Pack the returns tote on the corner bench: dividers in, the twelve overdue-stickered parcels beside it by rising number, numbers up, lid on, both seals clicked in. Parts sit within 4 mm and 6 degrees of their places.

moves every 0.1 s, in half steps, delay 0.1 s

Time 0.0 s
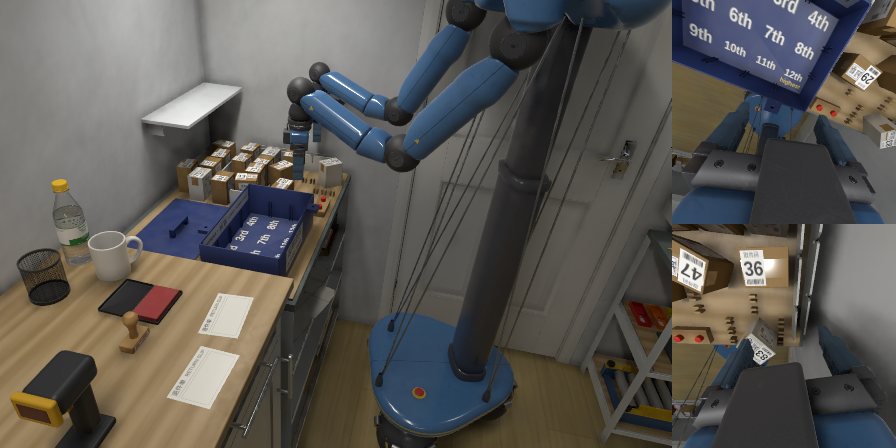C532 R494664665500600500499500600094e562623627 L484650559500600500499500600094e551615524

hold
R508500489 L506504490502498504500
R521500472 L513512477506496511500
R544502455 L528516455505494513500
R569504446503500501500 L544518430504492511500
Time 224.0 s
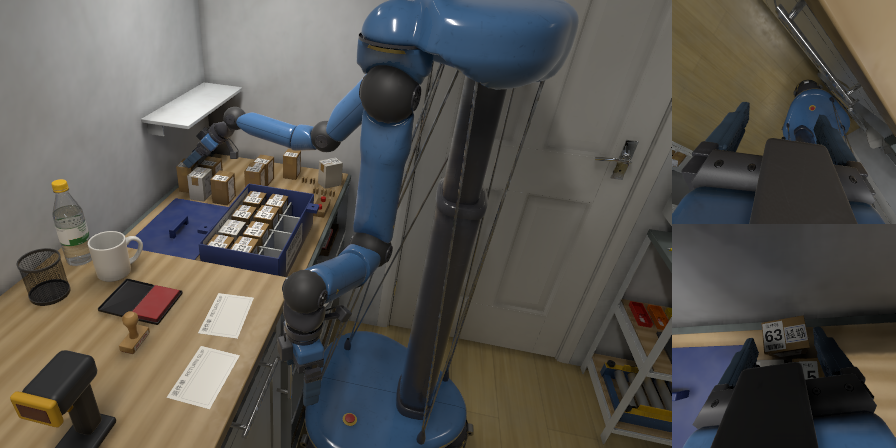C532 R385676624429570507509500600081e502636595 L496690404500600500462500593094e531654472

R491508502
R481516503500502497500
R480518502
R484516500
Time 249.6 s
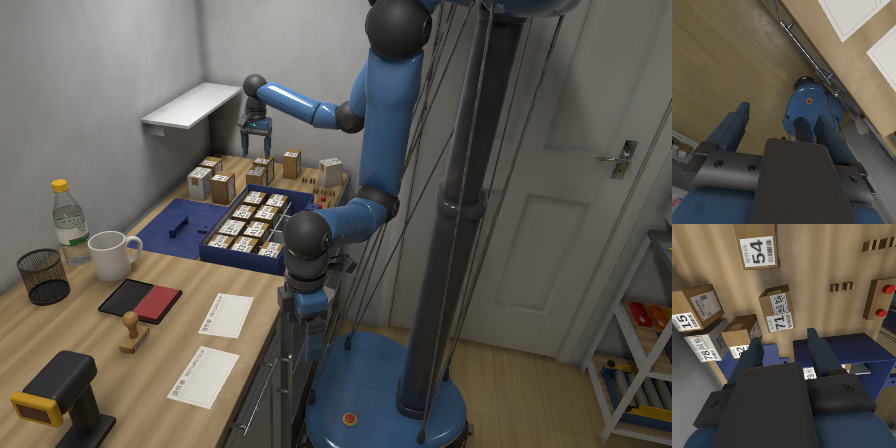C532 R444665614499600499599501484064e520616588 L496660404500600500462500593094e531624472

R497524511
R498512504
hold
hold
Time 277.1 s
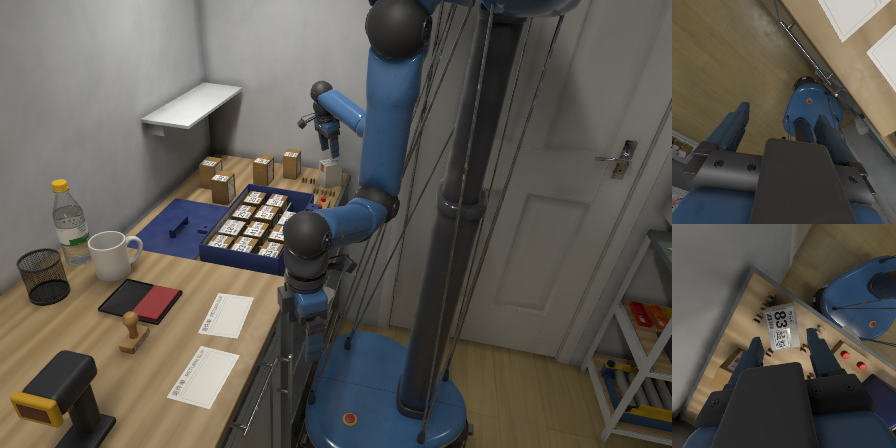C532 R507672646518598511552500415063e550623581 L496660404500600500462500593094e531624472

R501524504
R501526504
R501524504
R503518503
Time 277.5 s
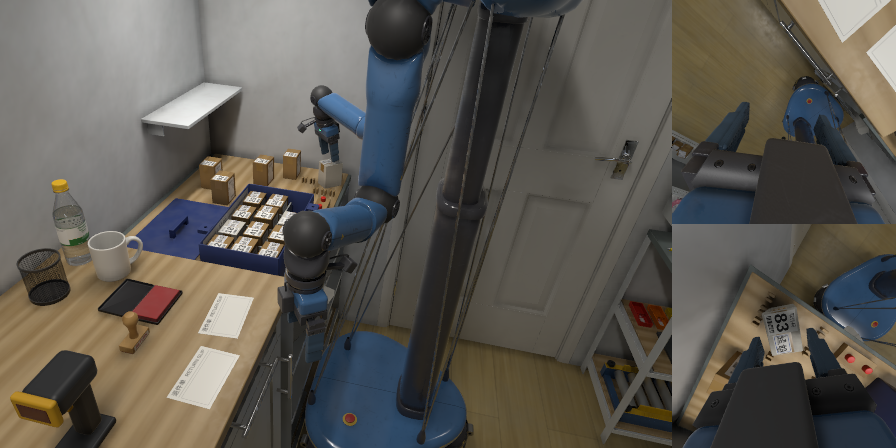C532 R507677646518598511551500414063e550623581 L496660404500600500462500593094e531624472

R501512501
R501506501
R500502500
hold
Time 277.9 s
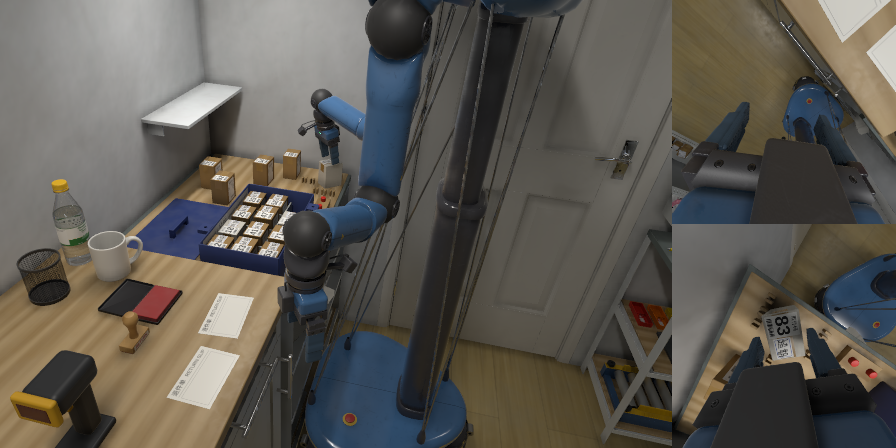C532 R507679647518598511551500414063e550623581 L496660404500600500462500593094e531624472

hold
R503510500
R506520500
R507522502500502500500
R504516502500502500497
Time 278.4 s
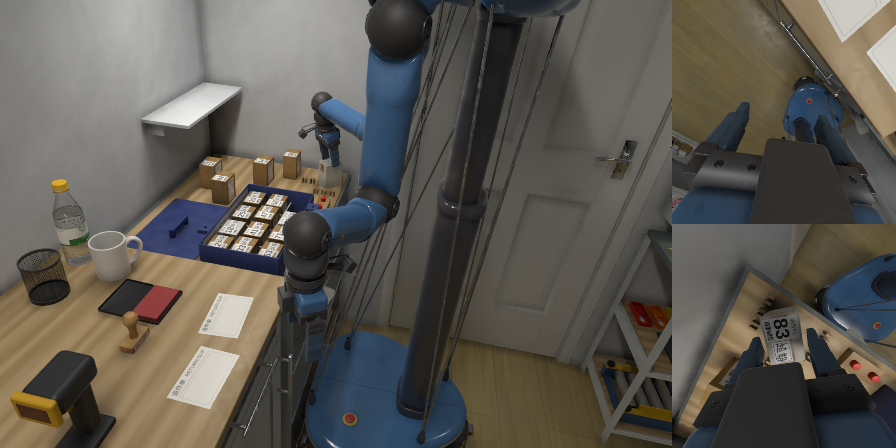C532 R508682647518598511551500414063e550623581 L496660404500600500462500593094e531624472

R501510501
R500504503
R500502500500500500497
hold
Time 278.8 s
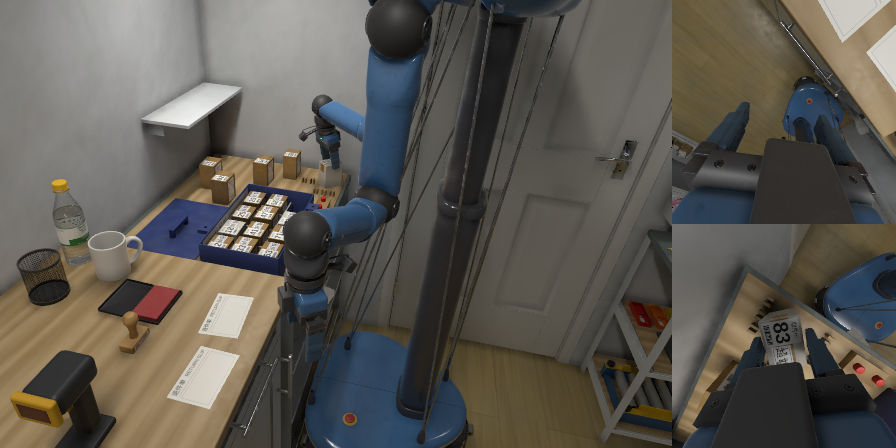C532 R508684647518598510551500414057e550623581 L496660404500600500462500593094e531624472

R500500500500500500497
hold
R500500500500500500497
hold
R501500499500500500497
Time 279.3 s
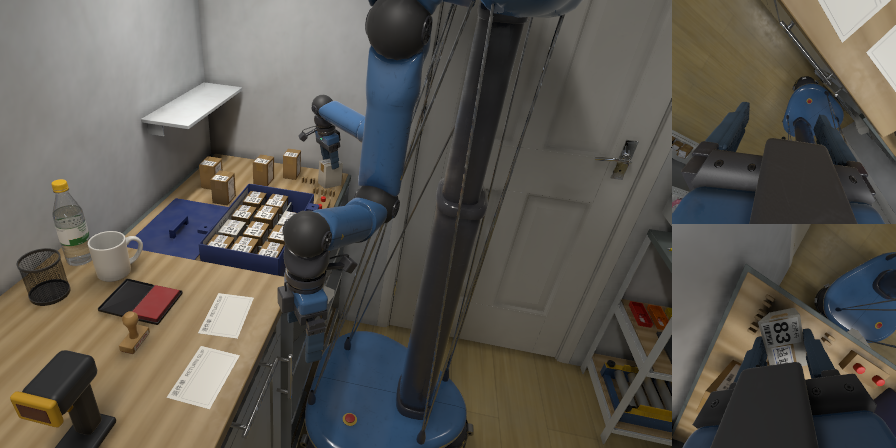C532 R508684647518598510551500414052e550623581 L496660404500600500462500593094e531624472

R501500499500500500497
R500500500500500500497
R500498500
R501488499500498500497
R500476494497496500500
R498466489494488500500
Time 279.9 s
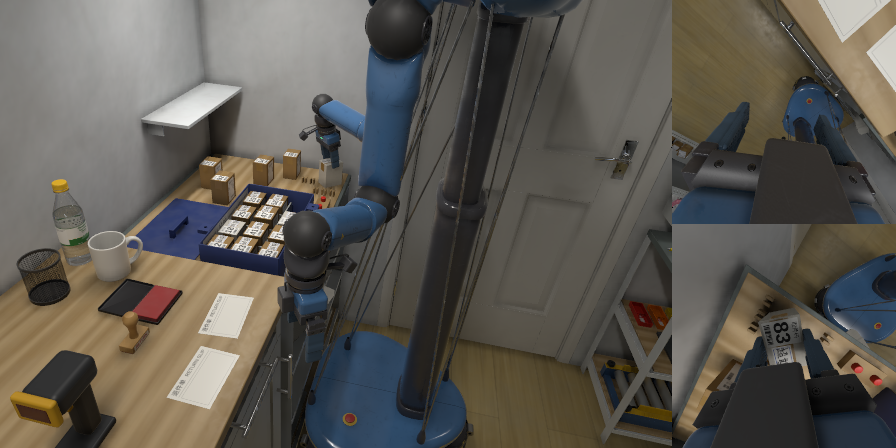C532 R509682647518598510552500414052e551623580 L496660404500600500462500593094e531624472

R495458483494478500500
R489444467491458502500
R484434452489438502500
R481436445489426502500
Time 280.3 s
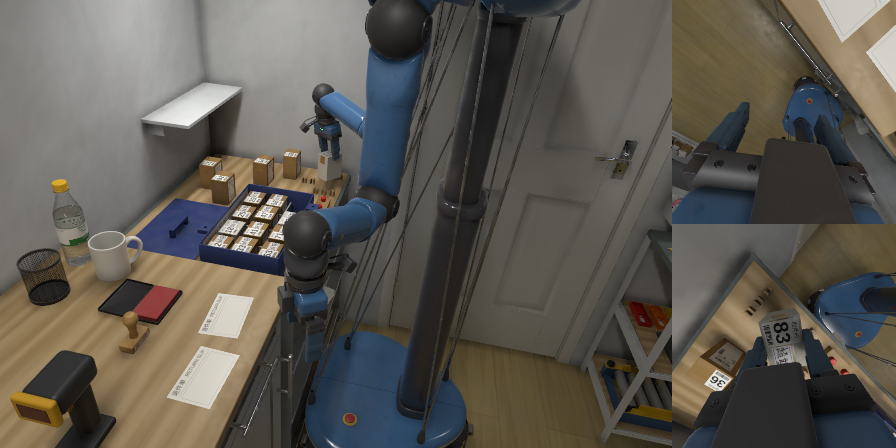C532 R507672641515599509571496430052e552624579 L496660404500600500462500593094e531624472

R478442445490420504500
R476454443490416504500
R478464442491416505500
R478472442491416505500
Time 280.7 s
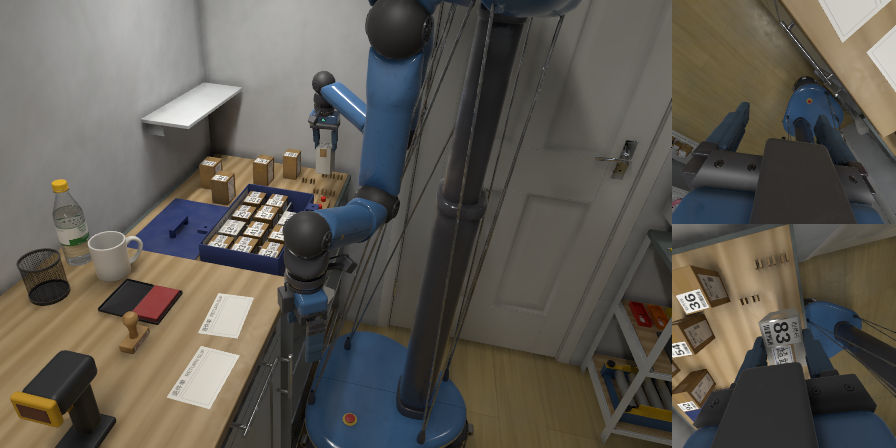C532 R502660629507599508599495484052e556623575 L496660404500600500462500593094e531624472

R478478442494416505500
R478484442494416505500
R479486441494416505500
R478488439494416505500
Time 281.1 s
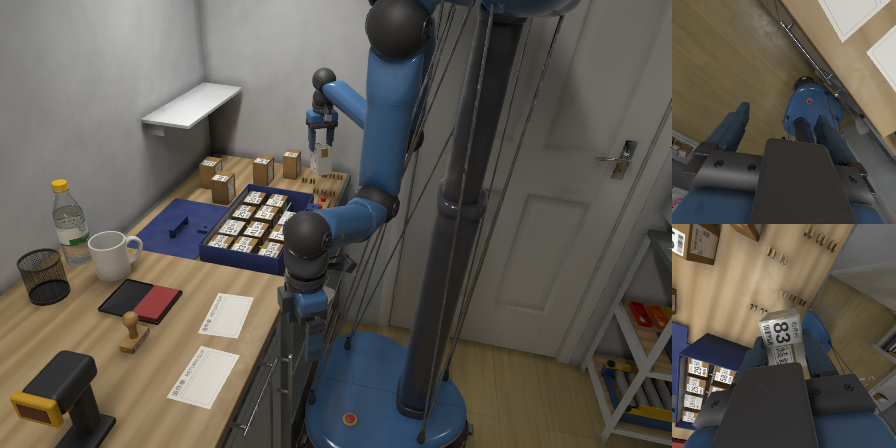C532 R497656616498600505589499546052e561623572 L496660404500600500462500593094e531624472

R478490439494416505500
R478490439497418505500
R478490439497418508500
R477490438495416510500
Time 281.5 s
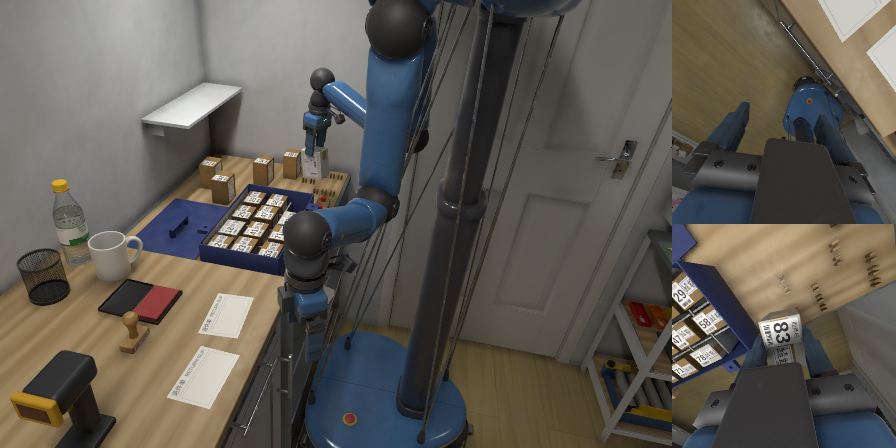C532 R492653602492600500544504590052e565623572 L496660404500600500462500593094e531624472

R478490436497416508500
R478490436497416508500
R477492438497418511500
R477492438498418513500
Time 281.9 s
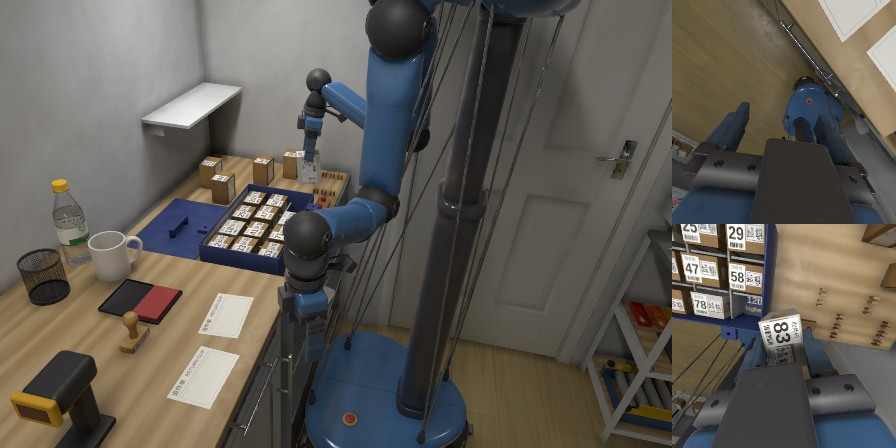C532 R488652588489599491481507598052e566623573 L496660404500600500462500593094e531624472

R478494436499416511500
R478496436498416510500
R480500438497418511500
R482508444497426508500
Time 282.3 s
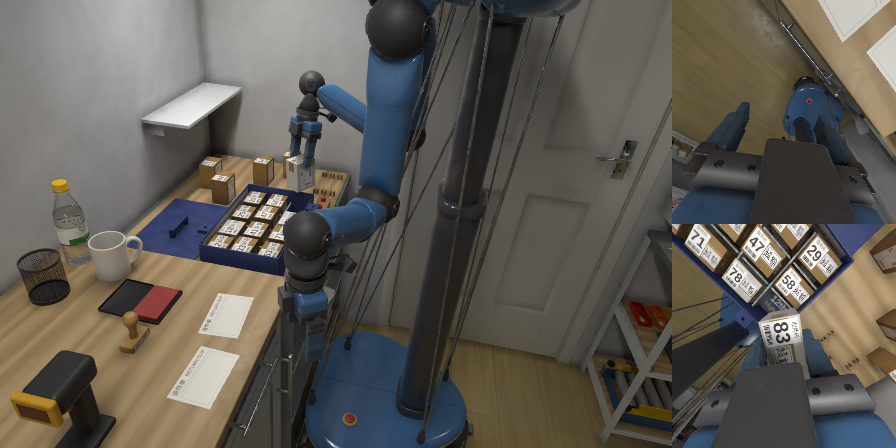C532 R483651574489598482426504567052e563623576 L496660404500600500462500593094e531624472

R487518452497436503500
R496524466497452497500
R503528482499468496500
R506526492500480494500
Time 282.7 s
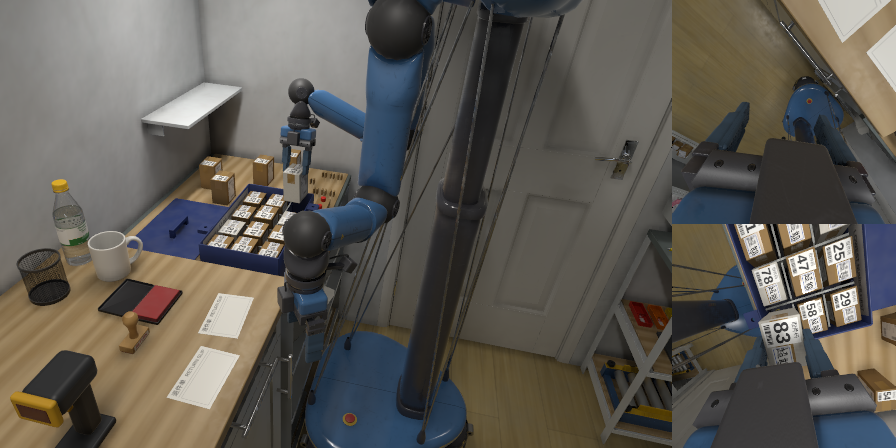C532 R481655565497597477404504529052e558623577 L496660404500600500462500593094e531624472

R506522498501488492500
R503512500
hold
hold
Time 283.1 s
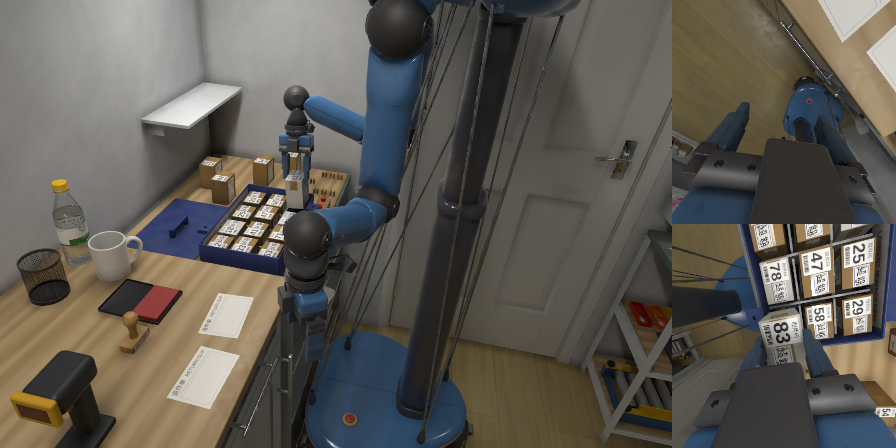C532 R481659565503597478403508522052e557624577 L496660404500600500462500593094e531624472

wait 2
R501520501
R503540503
R504554504
R503558503
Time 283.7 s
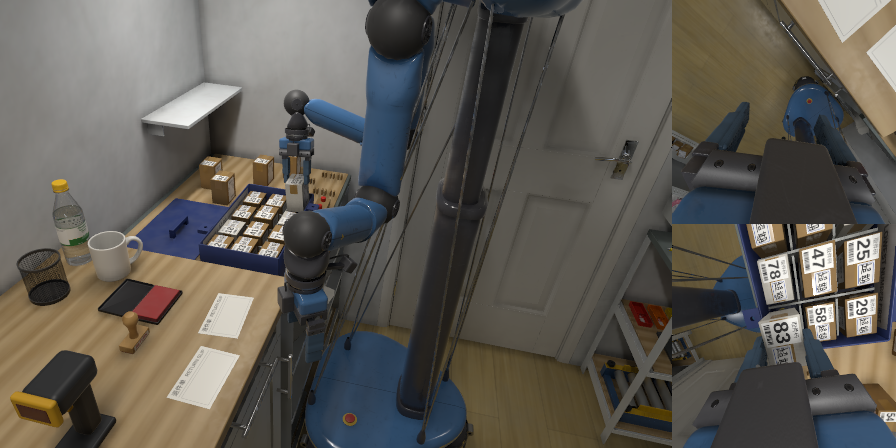C532 R482665565503597478403508522052e559623577 L496660404500600500462500593094e531624472

R501554501
R500544500
R500536500501500501500
R500530500
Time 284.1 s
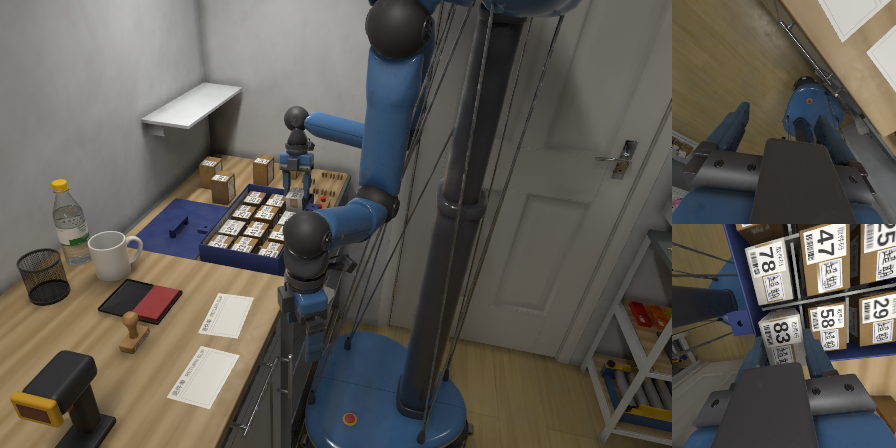C532 R482676565503597478403508522052e560623577 L496660404500600500462500593094e531624472

R500522500
R500518500
R500514500
R500510500500500500504
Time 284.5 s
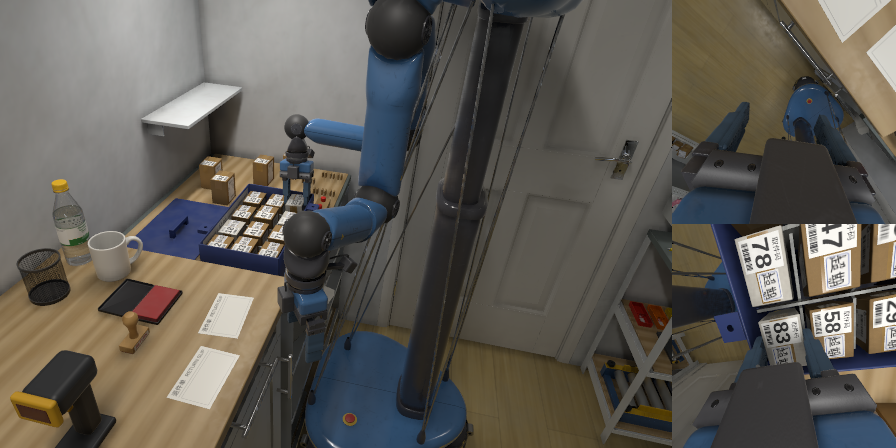C532 R482681565503598478403508522052e560623577 L496660404500600500462500593094e531624472

R500506500
hold
hold
hold
hold
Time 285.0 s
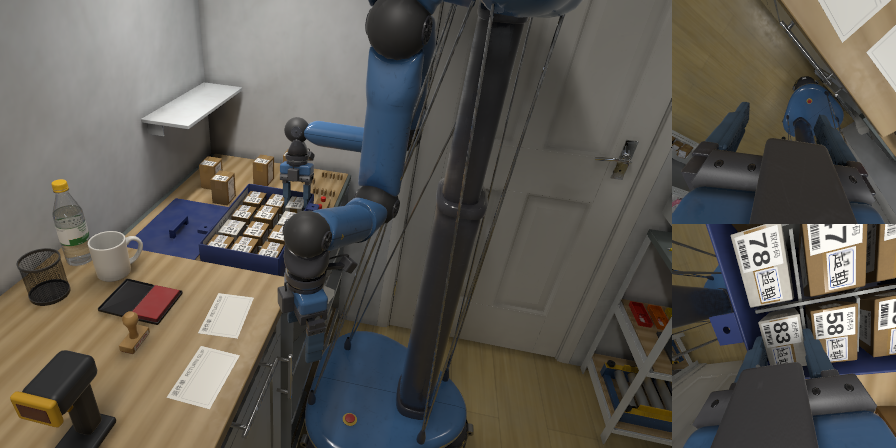C532 R482683565503598478403508522052e560623577 L496660404500600500462500593094e531624472

hold
hold
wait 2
R500482500
R500462500
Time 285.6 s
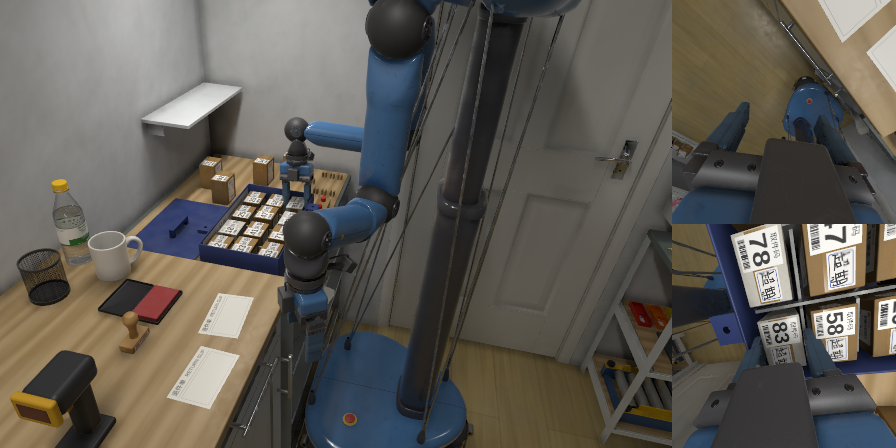C532 R482682565503598478403508522056e560623577 L496660404500600500462500593094e531624472

R497456500
R493458498499500501472
R479462497494500502500
R458468497490500504500
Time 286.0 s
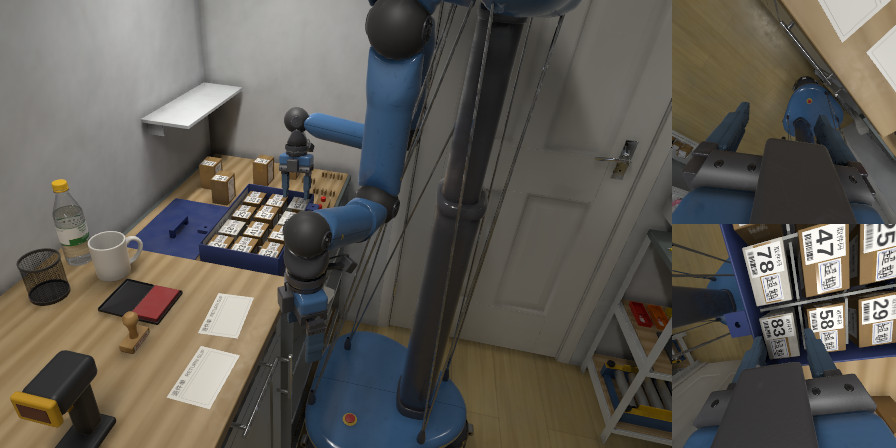C532 R481674565502597478403507522056e560623577 L496660404500600500462500593094e531624472

R427478493484502509500
R401488491477502513500
R387496490469502517500
R382500490463504522500
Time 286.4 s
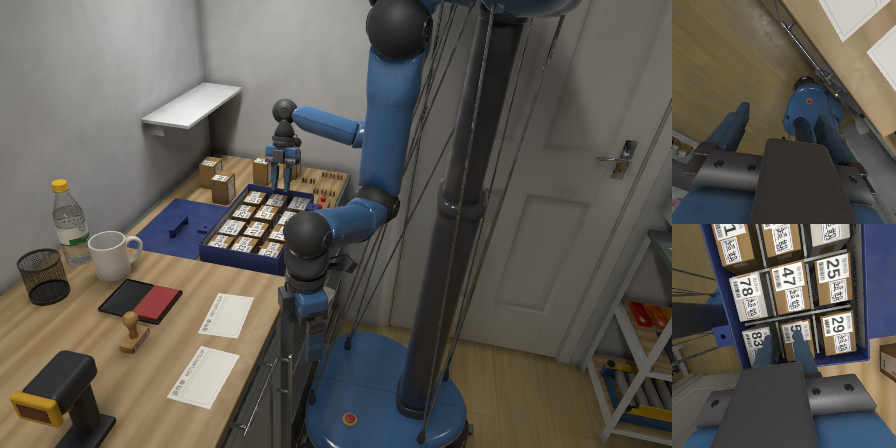C532 R466669564496594466403504522028e548623577 L496660404500600500462500593094e531624472

R390502493460506525500
R404500497460506525500
R423496501469504519500
R443496502477502513500
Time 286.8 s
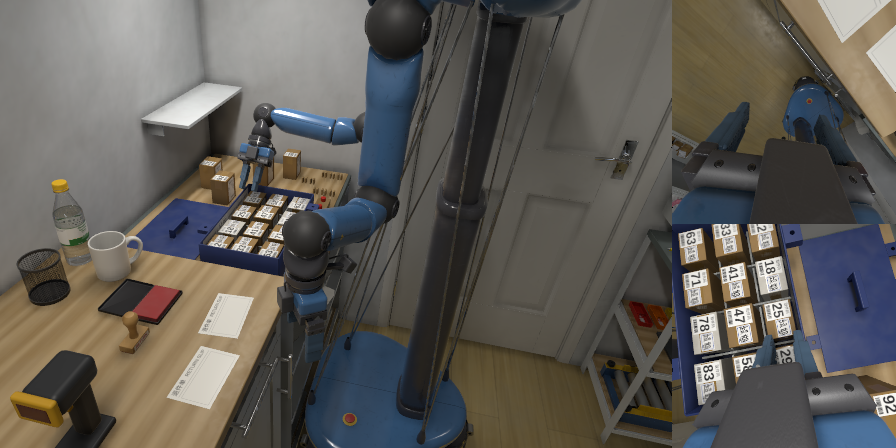C532 R442669562480578441403495525028e532621581 L496660404500600500462500593094e531624472

R462498502485502508500
R476500503491502505500
R490500501496500501500
R497500500
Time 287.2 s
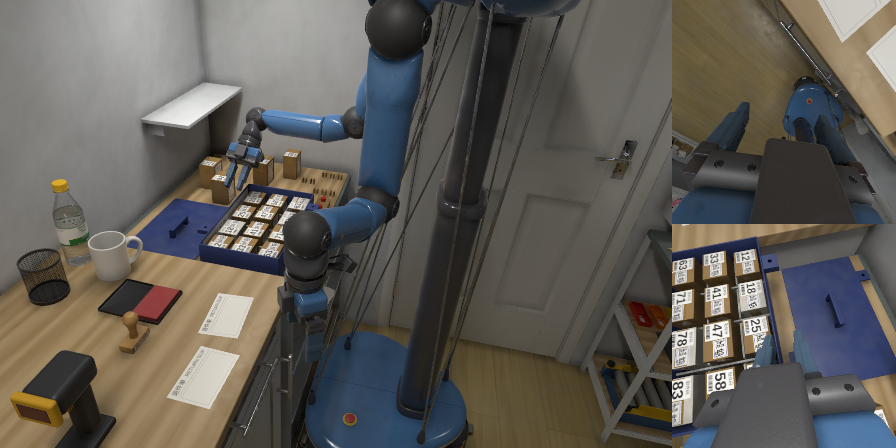C532 R433669563475568432404492527028e524618584 L496660404500600500462500593094e531624472

hold
hold
hold
R500498500 L500502500
L500504500
